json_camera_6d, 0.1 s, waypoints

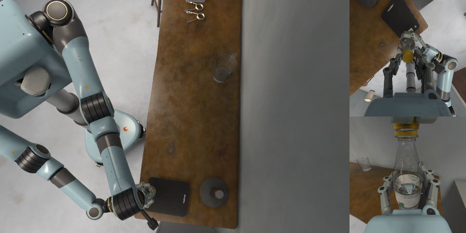R -99 318 927, 96 -26 6, 27 93 -26, 56. L -124 299 829, 2 27 96, -78 61 -16, 30. Camera 1233, -1 -27 -96
{"right": {"position": [-0.099, 0.318, 0.927], "rotation": [-0.011, -0.266, -0.964, 0.271, 0.927, -0.259], "gripper": 0.056}, "left": {"position": [-0.124, 0.299, 0.829], "rotation": [0.631, 0.745, -0.219, -0.776, 0.611, -0.157], "gripper": 0.030}}

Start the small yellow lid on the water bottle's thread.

{"right": {"position": [-0.099, 0.316, 0.926], "rotation": [-0.014, -0.280, -0.960, 0.268, 0.924, -0.273], "gripper": 0.050}, "left": {"position": [-0.125, 0.301, 0.828], "rotation": [0.635, 0.738, -0.226, -0.772, 0.613, -0.166], "gripper": 0.021}}
